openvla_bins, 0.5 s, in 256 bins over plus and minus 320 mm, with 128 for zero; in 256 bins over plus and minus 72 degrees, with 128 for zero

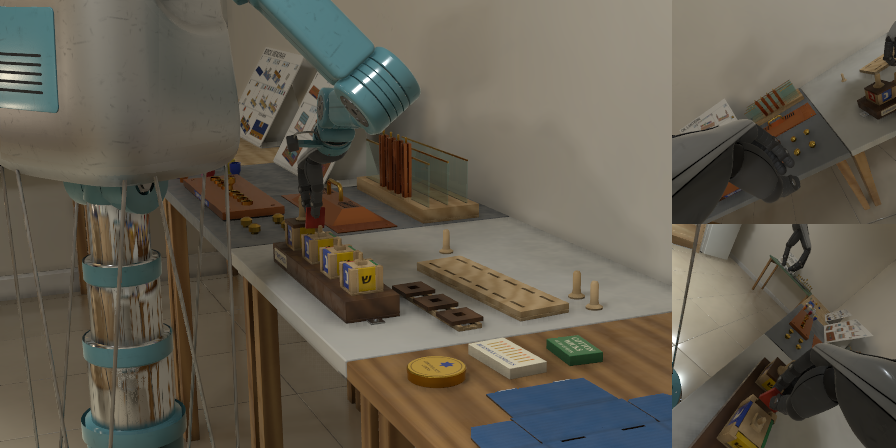R -39 -27 1963, 2 96 28, -34 -26 91, 0, tips 15 39 124, 22 54 125, 4 54 125. L -362 -175 2216, 15 98 14, -85 20 -49, 12, tips 15 -33 124, 21 -60 126, 4 -61 125. Base. Camera 553, -3 -97 -23

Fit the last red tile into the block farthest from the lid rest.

128 131 128 129 127 122 0 128 128 128 128 128 128 128 128 128 128 128 128 128 128 128 32 128 128 128 128 128 128 128 128 128 128 128 128
